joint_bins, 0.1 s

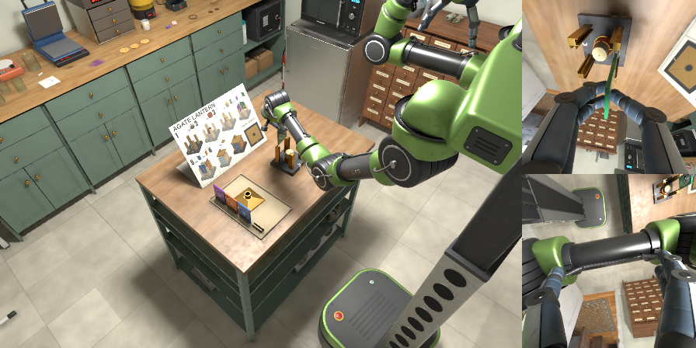R joints -4 77 129 -3 115 2, 275 -202 1552, 0 0 -100, 100 0 0, 126, tips 0 -75 146, 12 74 147, -12 74 147. L joints -12 35 71 5 -67 -149, 713 16 1053, -5 -41 -91, 98 16 -12, 0, tips 0 8 144, 12 -7 146, -12 -7 146. Torso joints 756. Base. Camera -106 806 2025, 52 -42 -74, -66 -75 -3

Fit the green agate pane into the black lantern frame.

128 128 128 128 128 128 255 128 128 128 128 128 128 128 128 128 128 128 127 128 129 127 0 128 128 128 128 128 128 128 128 128 128 128 128 128
